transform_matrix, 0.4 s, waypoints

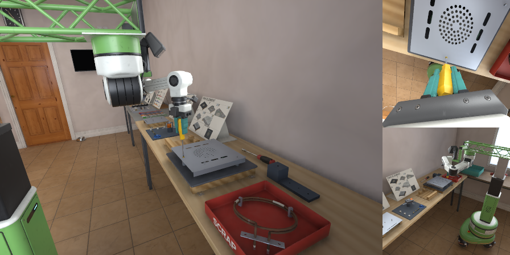R 557 103 219, 0 0 -100, 47 -88 0, 27. Base. Camera 291 -669 479, 36 89 -29, 92 -39 -5
matrix: 0.881 0.474 -0.003 0.557 0.474 -0.881 -0.004 0.103 -0.004 0.002 -1.000 0.219; gripper: 0.027
base: 0.000 0.000 0.000

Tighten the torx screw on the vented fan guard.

matrix: 0.984 -0.179 -0.003 0.557 -0.179 -0.984 0.000 0.103 -0.003 0.000 -1.000 0.218; gripper: 0.000
